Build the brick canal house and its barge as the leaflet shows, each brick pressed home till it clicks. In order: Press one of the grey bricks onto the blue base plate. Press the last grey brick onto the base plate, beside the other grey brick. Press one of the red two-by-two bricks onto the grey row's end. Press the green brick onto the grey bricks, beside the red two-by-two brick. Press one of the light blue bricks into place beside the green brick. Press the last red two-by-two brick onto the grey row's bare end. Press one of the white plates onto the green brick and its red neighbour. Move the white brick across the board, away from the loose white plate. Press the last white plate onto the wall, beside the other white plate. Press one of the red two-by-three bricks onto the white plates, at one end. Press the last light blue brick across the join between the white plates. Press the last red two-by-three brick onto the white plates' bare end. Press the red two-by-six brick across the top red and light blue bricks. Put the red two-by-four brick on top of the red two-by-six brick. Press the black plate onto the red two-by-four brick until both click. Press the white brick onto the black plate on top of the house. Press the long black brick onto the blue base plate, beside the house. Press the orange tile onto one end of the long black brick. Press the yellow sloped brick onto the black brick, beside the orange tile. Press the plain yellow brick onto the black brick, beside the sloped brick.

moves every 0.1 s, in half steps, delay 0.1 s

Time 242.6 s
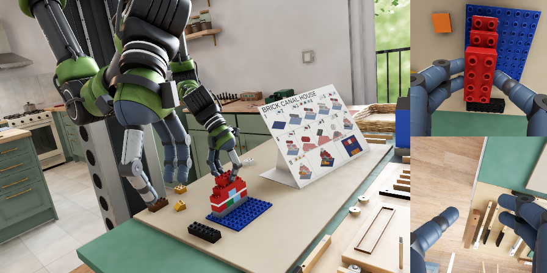C515 R479539344500600500541500591046t500468645i512530646m488531646e431513420 L500587455498600502569503428025t500522644i512479646m488479646e475521552

L499502498
L499504498
L500510500
L499516503
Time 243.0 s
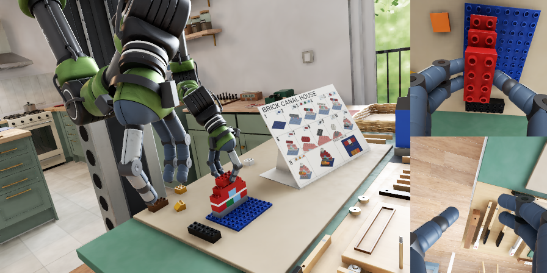C515 R479539344500600500541500591046t500468645i512530646m488531646e431513420 L500587455498600502569503428025t500522644i512479646m488479646e475521551

L499522503
L499524503
L499524504
hold
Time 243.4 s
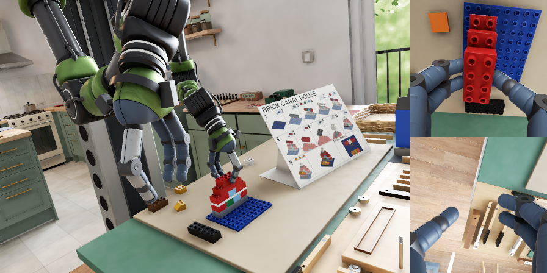C515 R478539344500600500541500591046t500468645i512530646m488531646e431513420 L500589455498600501569502428025t500521644i512479646m488479646e475521551

L499510504
L499502504
L499502504
hold
hold
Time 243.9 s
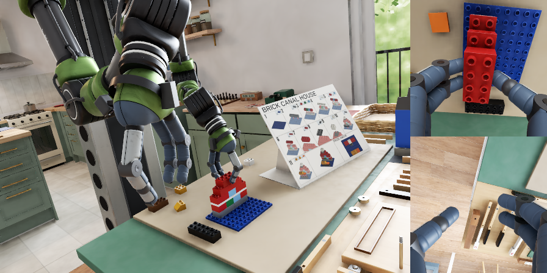C515 R479539344500600500541500591046t500468645i512530646m488531646e431513420 L501588455498600502569503428025t500521643i512478646m488479646e475521551

hold
Rt500498501i500503501m500502501
Rt500487503i500513503m500513503
Rt500476503i500523503m500525503
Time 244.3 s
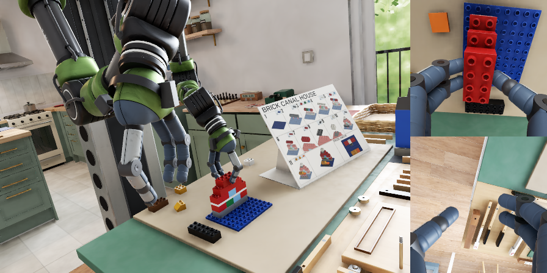C515 R478539344500600500541500591048t500467646i512532647m488532647e431513420 L501588455498600502569503428025t500521644i512479646m488479646e475521551

Rt500463500i500536500m500537500
Rt500471498i500532498m500528498
Rt500481497m500520497
Rt500491498
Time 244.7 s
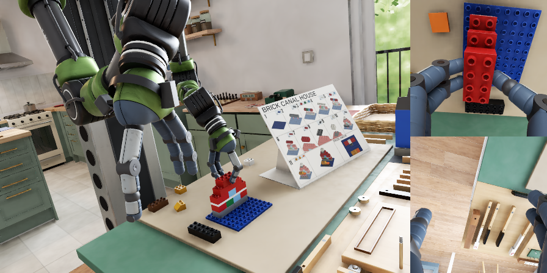C515 R478539344500600500541500591120t500431647i512568648m488567648e431513420 L501588455498600502569503428025t500521644i512479646m488479646e475521551

Ri500503499
Rt500498499
R498500518500496500500t500508500i500493500m500492500 Lt500489496i500510497m500510497
R497504541500488500500t500512500i500489500m500488500 Lt500499500i500501500m500501500
R497508575500476500500t500511499i500489499 Lt500502500i500499500m500499500
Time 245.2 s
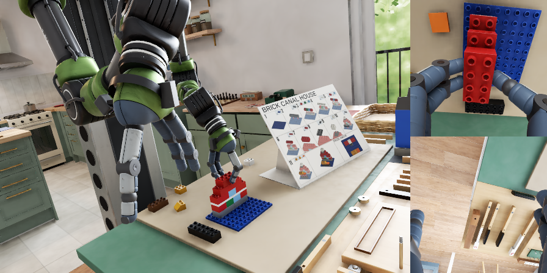C515 R478539344500600500541500591126t500427646i512572647m488572647e431513420 L501588455498600502569503428025t500521644i512478646m488478646e475521551

R496512603500466500500t500510499i500490499m500491499 Lt500503500i500498500m500498500
R494514623500460500500t500510499i500490499m500490499 Lt500503500i500497500m500497500
R494516629500458500500t500512500i500488500m500490500 L499500503t500507501i500493500m500492500
R492516630500458500500t500512500i500488500m500489500 Lt500508501m500493500
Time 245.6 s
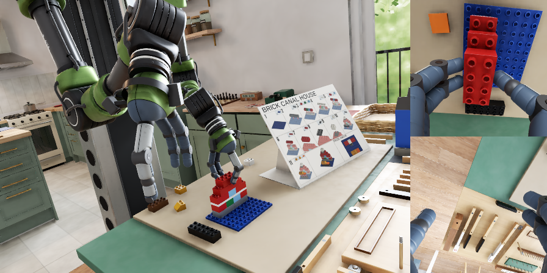C515 R478541360500600499524501597099t500441645i512557647m488558647e424519432 L501589455498600502569503428031t500525644i512476646m488476647e475521551

R492518630502458499500t500513497i500487497m500488498 L498498501t500505501
R492518630502458499500t500512492i500488492m500489495
R494518629502458499500t500513486i500487486m500488489 Lt500501501i500499500
R495516618502460499500t500512487i500488487m500487486 L501486502
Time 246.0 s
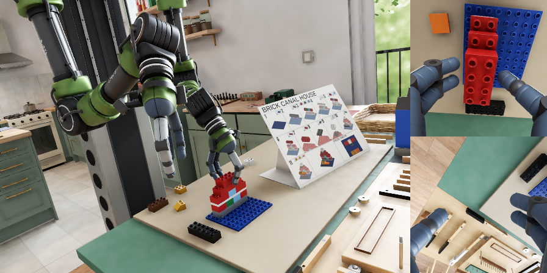C515 R477544383500600499498501600069t500457643i512541643m488543645e411523445 L501589455498600502569503428044t500531645i512470646m488469647e475521551

R495514601500466500500t500511492i500489492m500489489 L506460506499498498500
R496510573500476500500t500504496i500497497m500491494 L524434515499490498500
R497506541t500503499i500497499m500497498 L548418528499480498500
R497502516502496499500t500502499 L569412539500470500500
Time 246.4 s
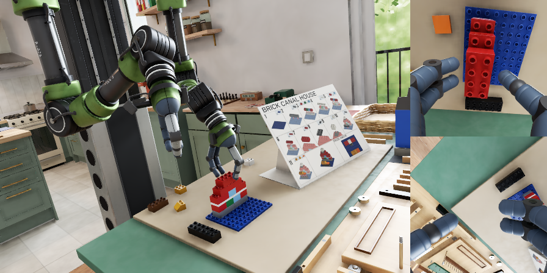C515 R476547401500600499477501597042t500470630i512528631m488529631e400523453 L502583456498600501570502429045t500532646i512470646m488469647e474521552

Rt500504499i500497499m500498499 L582412546502466499500
Rt500501500i500499500m500499500 L587412548502464499500
R500498500t500503499i500498499m500497499 L587412548501464497500
Rt500500501i500499500m500499500 L585412549501464497500
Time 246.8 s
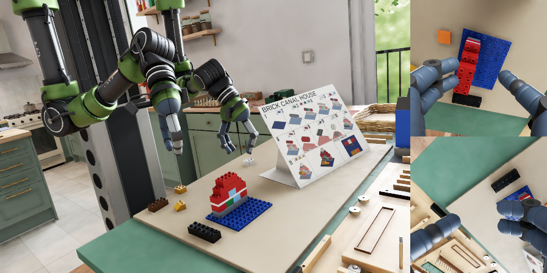C515 R476547403500600500475500597037t500473629i512527631m488527630e398523453 L515568463498600501583502444045t500532646i512470646m488469647e470521552

Ri500500501 L585412549501464497500
Rt500499500i500501500 L587412548501464497500
L587412548501464497500
L587412548501464497500
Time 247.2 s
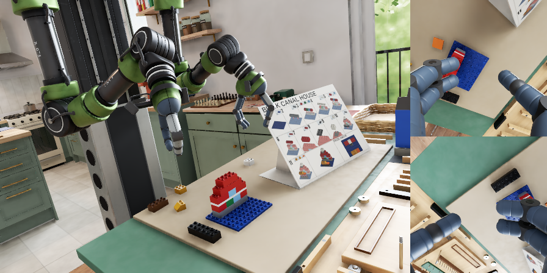C515 R476547403500600500475500597037t500473630i512526631m488526630e399523453 L531553472498600500593502463045t500532646i512470646m488469647e468522546

L587412548501464497500
L587412548501464497500
L587412548499462498500
L580418546499466498500
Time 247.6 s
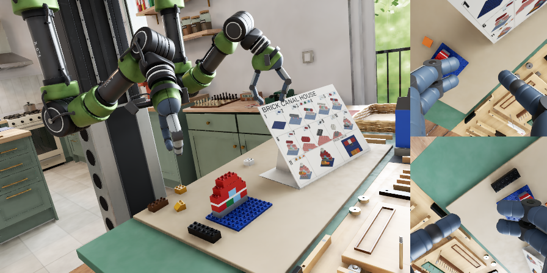C515 R476547403500600500475500597037t500472629i512527630m488526630e399523453 L546537480499600500599501484045t500532646i512470646m488469647e475523535

L569430539502470499500
L548450528502480499500
L524472515
L506490506
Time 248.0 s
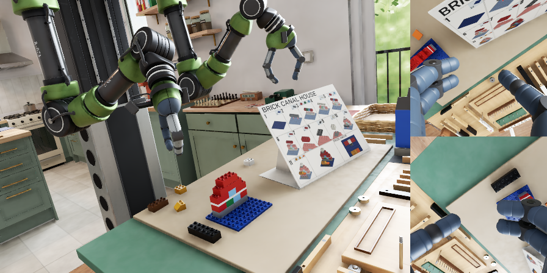C515 R476547403500600500475500597037t500472629i512527630m488526630e399523453 L559525487499600500600501503045t500532646i512470646m488469647e487523525

hold
hold
hold
hold
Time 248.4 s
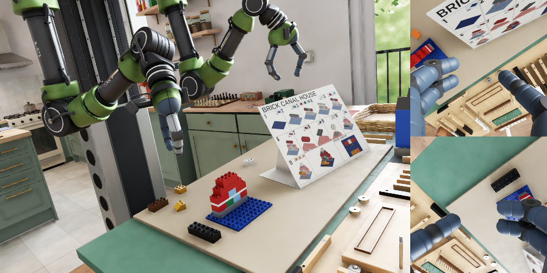C515 R476547403500600500475500597037t500472629i512527630m488526630e398523453 L560523487500600500600500504045t500532646i512470646m488469647e488523525

hold
L496500501
hold
hold
hold
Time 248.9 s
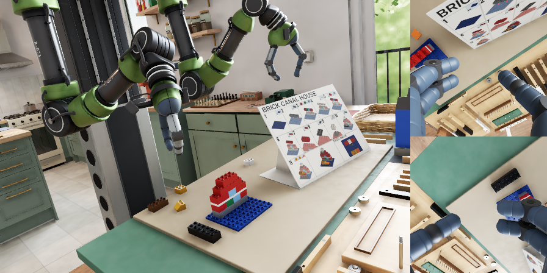C515 R476547403500600500475500597037t500472629i512527630m488526630e399523453 L560524487500600500600500504045t500532646i512470646m488469647e488523525

L498498501
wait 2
B498504500
B496512500
B493521501
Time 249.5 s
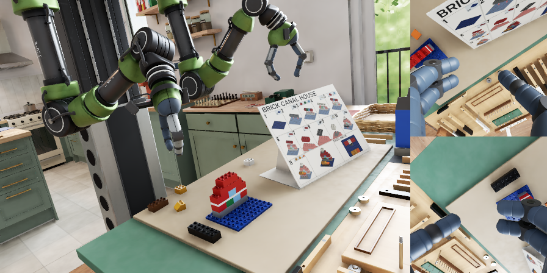C515 R477547403500600500475500597037t500472629i512527630m488526630e399523454 L560524488500600500600500504045t500532646i512470646m488469647e488523525

B491529501
B488537501
B486544500
B484550501
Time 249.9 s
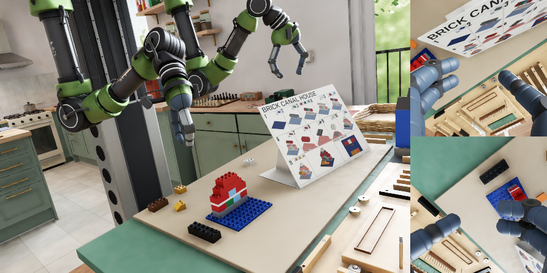C515 R483547416500600500475500597037t500472629i512527630m488526630e404523464 L566524501500600500600500504045t500532646i512470646m488469647e493523536

B483555501
B481559501
B480563501
B479565501
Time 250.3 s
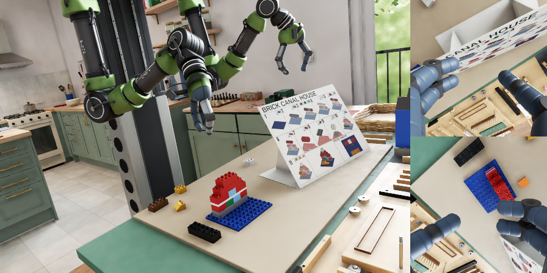C515 R494547439500600500475500597037t500472629i512527630m488526630e415523486 L577524524500600500600500504045t500532646i512470646m488469647e504523558

B479567501
B478567501
B479566501
B479563501
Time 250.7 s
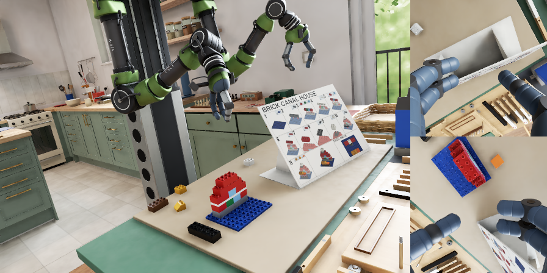C515 R508547467500600500474500597037t500472629i512527630m488526630e428523513 L590524552500600500600500505045t500532646i512470646m488469647e516523585

B481560501
B482556501
B484551501
B485545501
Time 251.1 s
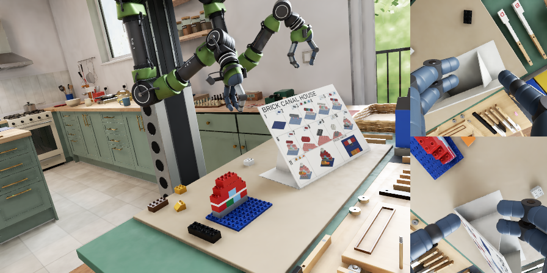C515 R519547491500600499474501597037t500472629i512527630m488526630e440523537 L602524576500600500600500505045t500532646i512470646m488469647e528523609

B488538501
B490530501
L494498496 B493522500
B495514500
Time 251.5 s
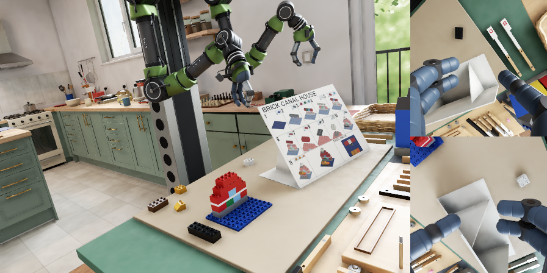C515 R527547506500600499474501597037t500472629i512527630m488526630e447523553 L609524591500600500600500505045t500532646i512470646m488469647e536523626

B498506500
hold
hold
R506480511500494500500
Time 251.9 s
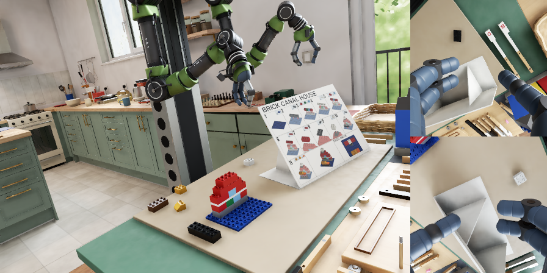C515 R527547507500600500474500597037t500472629i512527630m488526630e449523557 L610524593500600500600500505045t500532646i512470646m488469647e537523629

R518466528500488500500
R540476554500474500500
R556506576500464500500
R567528589500456500500
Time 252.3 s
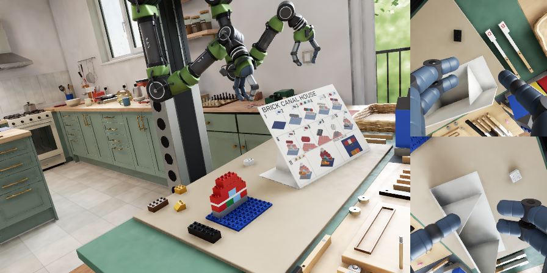C515 R532544513500600500465500594037t500472629i512527630m488526630e451523555 L610524593500600500600500505045t500532646i512470646m488469647e537523629

R570538592500454500500
R573540593502452499500
R573540593502452499500
R571538594501452497500
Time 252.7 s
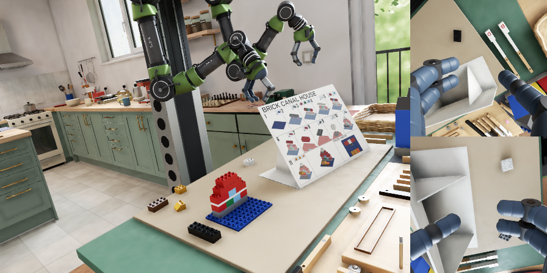C515 R544550529499600499440500580037t500472629i512527630m488526630e453523555 L610524593500600500600500505045t500532646i512470646m488469647e537523629

R571538594501452497500
R571538594501452497500
R573540593502452499500
R573538593502454499500
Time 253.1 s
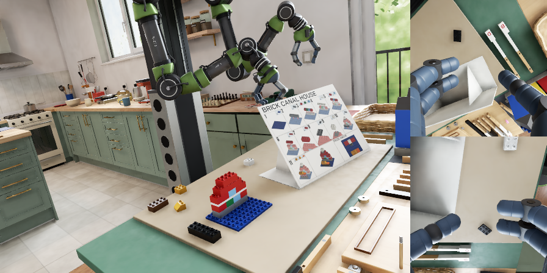C515 R557557545500600499419501559037t500472629i512527630m488526630e459523555 L610524593500600500600500505045t500532646i512470646m488469647e537523629

R573538593502454499500
R572538591501452497500
R572540591501452497500
R570538592501452497500
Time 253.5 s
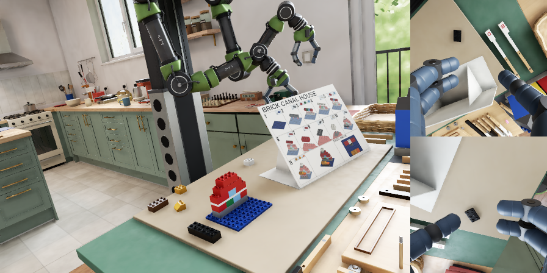C515 R570564561500600499406500534037t500472629i512527630m488526630e468522557 L610524593500600500600500505045t500532646i512470646m488469647e537523629

R570540592502454499500
R569550588502454499500
R564566579502458499500
R545592556501470497500
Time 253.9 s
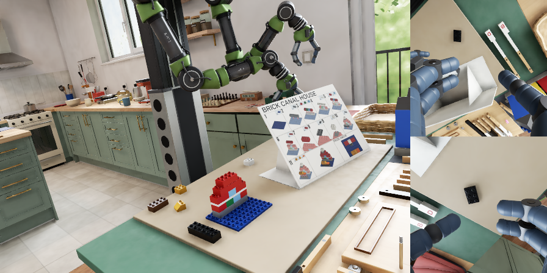C515 R583572578499600500400500506037t500472629i512527630m488526630e480519561 L610524593500600500600500505045t500532646i512470646m488469647e537523629

R524612532501484497500
R506612511
R498594501
R497558497
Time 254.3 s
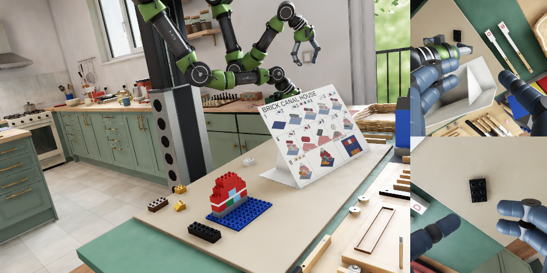C515 R588591584500600500400500496037t500472629i512527630m488526630e488516564 L610524593500600500600500505045t500532646i512470646m488469647e537523629

hold
hold
hold
hold
hold
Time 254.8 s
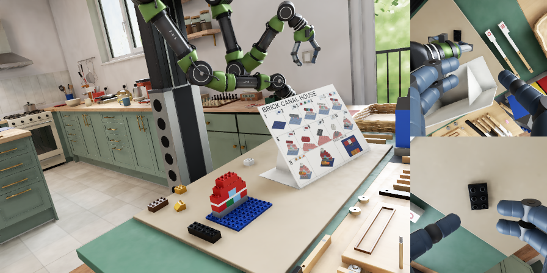C515 R588596583500600500400500496037t500472629i512527630m488526630e489515564 L610524593500600500600500505045t500532646i512470646m488469647e537523629

hold
R497498499
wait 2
R496530501
R495562504
R496584506500498500500
R498580505
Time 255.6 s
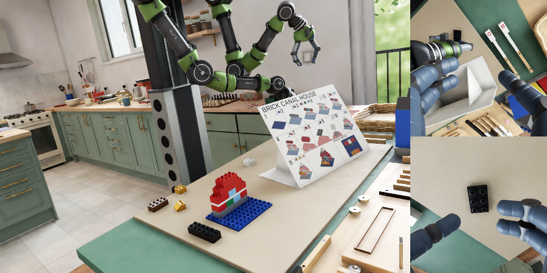C515 R588601583500600500400500496037t500472629i512527630m488526630e491514564 L610524593500600500600500505045t500532646i512470646m488469647e537523629

R499568503
R498554501
R496532501
hold
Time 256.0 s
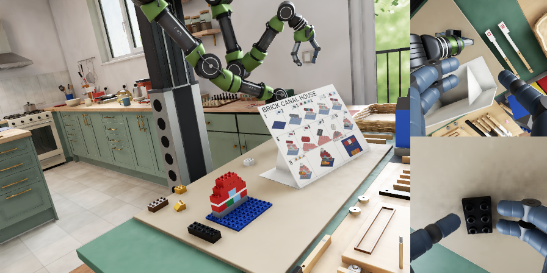C515 R588614584500600500400500495037t500472629i512527630m488526630e501509567 L610524593500600500600500505045t500532646i512470646m488469647e537523629

hold
R494502500t500499501
Rm500501500
Rt500499502
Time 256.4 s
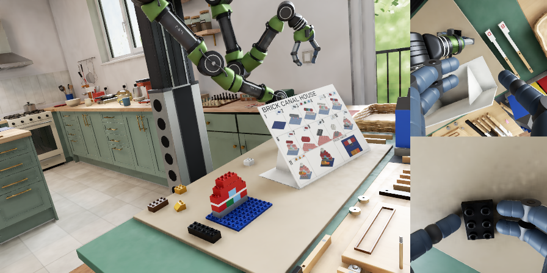C515 R588615584501600500400501495036t500473628i512527630m488526630e503508567 L610524593500600500600500505045t500532646i512470646m488469647e537523629

hold
R494494500
R494486500t500498502
hold
hold
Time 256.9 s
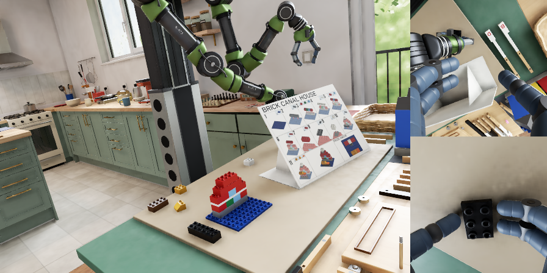C515 R588614584501600500400501495038t500472630i512527630m488527630e501509567 L610524593500600500600500505045t500532646i512470646m488469647e537523629

Rt500501499
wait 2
Rt500505499i500495500m500495500
Rt500505500
Rt500505500
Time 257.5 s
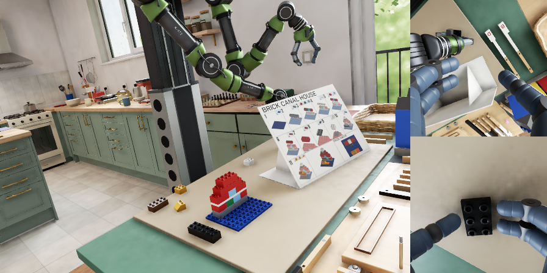C515 R588613584500600500400500495036t500473629i512526630m488526630e500509567 L610524593500600500600500505045t500532646i512470646m488469647e537523629

Rt500505500i500495500m500495500
Rt500505500i500496500m500495500
Rt500505500i500496500
Rt500505500i500496500m500495500
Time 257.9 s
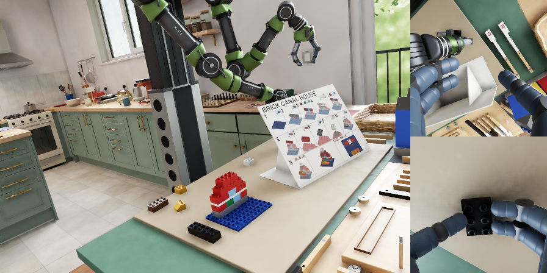C515 R588613584500600500400500495023t500480629i512520630m488520630e500509567 L610524593500600500600500505045t500532646i512470646m488469647e537523629

Rt500505500i500496500m500495500
Rt500501500i500500501m500500501
Rt500504497i500498499m500497498
Rt500508494i500495497m500495496
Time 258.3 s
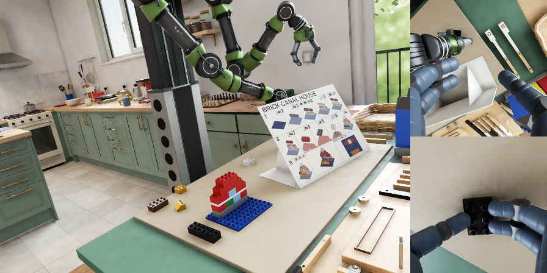C515 R588613584500600500400500495018t500483630i512518631m488518631e500509567 L610524593500600500600500505045t500532646i512470646m488469647e537523629

Rt500510494i500493497m500493496
Rt500510494
hold
R488490491500504500500
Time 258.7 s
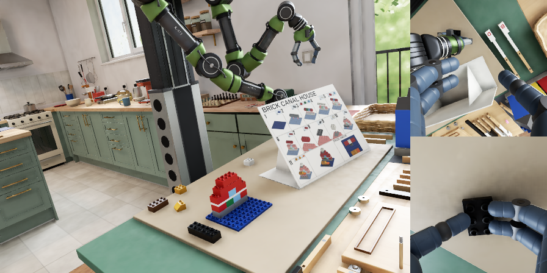C515 R588613584500600500400500495018t500483629i512518630m488518631e500509567 L610524593500600500600500505045t500532646i512470646m488469647e537523629

R473476478500510500500
R451462458500520500500
R428450438500528500500
R413444427500534500500
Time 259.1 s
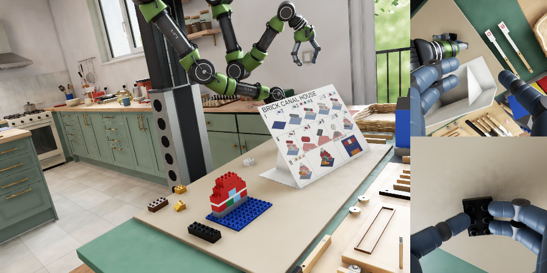C515 R583609580500600500400500503018t500483629i512518630m488518631e492514564 L610524593500600500600500505045t500532646i512470646m488469647e537523629

R406440420500538500500
R406440419501540502500
R406440419501540502500
R408442418499538503500
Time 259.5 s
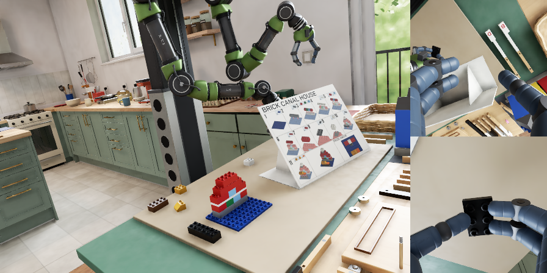C515 R567599566500600501403500525018t500483629i512518630m488518631e470522558 L610524593500600500600500505045t500532646i512470646m488469647e537523629

R408442418499538503500
R408442418499538503500
R406442419498538501500
R408444418498540501500
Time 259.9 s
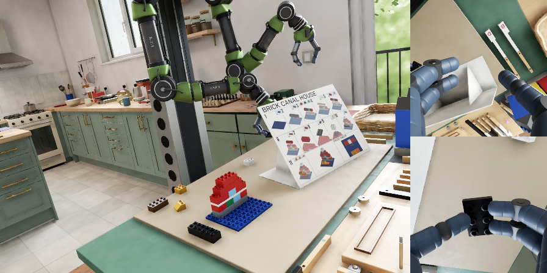C515 R551589551500600501412499547018t500483629i512518630m488518631e452523555 L610524593500600500600500505045t500532646i512470646m488469647e537523629

R411448417498542501500
R418454418499546503500
R427462418499546503500
R436470421499546503500
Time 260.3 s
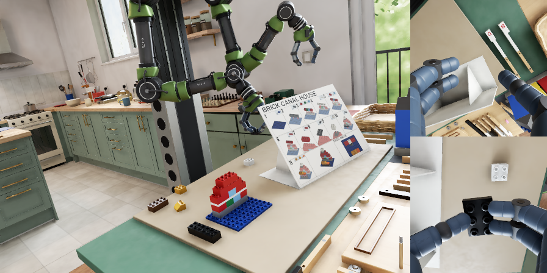C515 R536580537500600501426499568018t500483629i512518630m488518631e439522556 L610524593500600500600500505045t500532646i512470646m488469647e537523629

R444478424498546501500
R449482427496546501500
R454486429498548501500
R458490430498548501500
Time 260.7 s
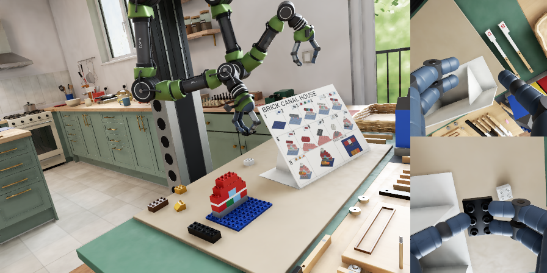C515 R527576523500600501448499586018t500483629i512518630m488518631e434521559 L610524593500600500600500505045t500532646i512470646m488469647e537523629

R461494431498548501500
R463494430498546501500
R464496428498546501500
R464498428498546501500
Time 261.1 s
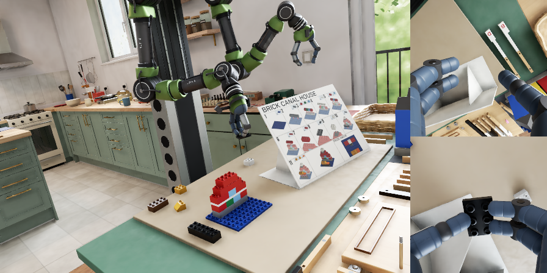C515 R520575511500600501475499597018t500483629i512518630m488518631e436522562 L610524593500600500600500505045t500532646i512470646m488469647e537523629

R465502425498546501500
R467502425498546501500
R468504422498546501500
R470506421498546501500t500509495m500492496
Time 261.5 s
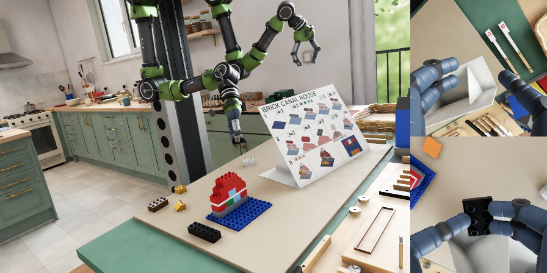C515 R514575497500600500503500600018t500483629i512518630m488518631e441522562 L610524593500600500600500505045t500532646i512470646m488469647e537523629

R472510419498546501500
R473512416498546501500
R474514414498546501500
R474514414498546501500
